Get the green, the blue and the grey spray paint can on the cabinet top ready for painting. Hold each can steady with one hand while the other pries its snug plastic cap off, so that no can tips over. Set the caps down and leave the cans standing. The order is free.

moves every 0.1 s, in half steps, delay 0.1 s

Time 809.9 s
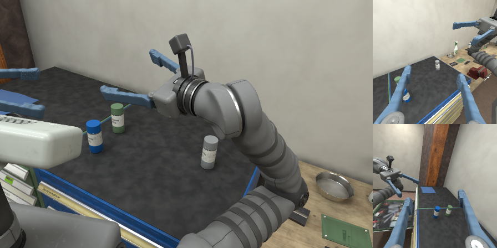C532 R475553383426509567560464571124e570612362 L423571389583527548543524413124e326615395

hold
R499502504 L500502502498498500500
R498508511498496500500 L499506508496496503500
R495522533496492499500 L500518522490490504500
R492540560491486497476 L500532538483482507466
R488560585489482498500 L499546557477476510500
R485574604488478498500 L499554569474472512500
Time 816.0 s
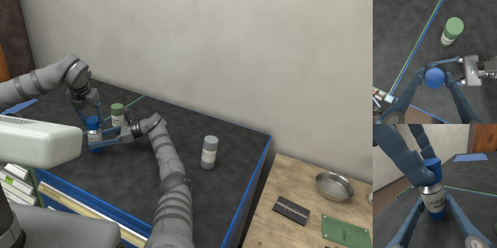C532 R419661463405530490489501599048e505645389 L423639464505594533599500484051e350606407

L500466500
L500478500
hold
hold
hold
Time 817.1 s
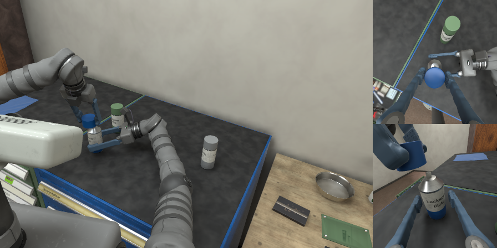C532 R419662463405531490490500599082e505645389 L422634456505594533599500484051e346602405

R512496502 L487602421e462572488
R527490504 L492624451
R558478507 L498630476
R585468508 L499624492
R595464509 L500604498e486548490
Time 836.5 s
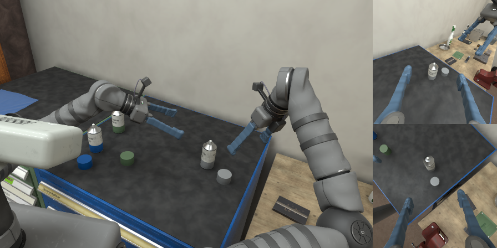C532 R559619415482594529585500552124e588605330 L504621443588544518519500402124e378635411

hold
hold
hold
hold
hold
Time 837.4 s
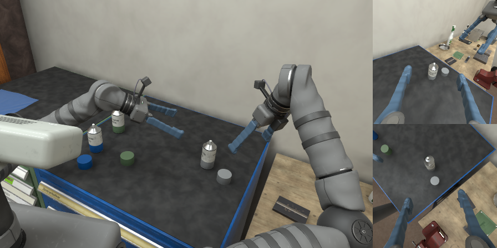C532 R559617414482594528585500552124e588605330 L504621443588544517519500402124e378635411

done
